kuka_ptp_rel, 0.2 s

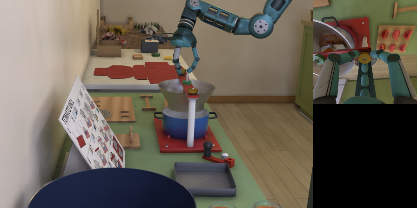R joints 16 23 87 37 -94 118, 528 -60 980, -1 0 -100, -59 -81 0, 32, tips 0 -25 152, 21 12 152, -20 12 151. Torso joints 820. Base. Camera 750 1605 1356, -7 -95 -30, -100 7 2

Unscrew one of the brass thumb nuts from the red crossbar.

PTP_REL {A1 -2.59, A2 -3.90, A3 6.05, A4 -11.84, A5 10.62, A6 22.39}
GRIP(33.9)
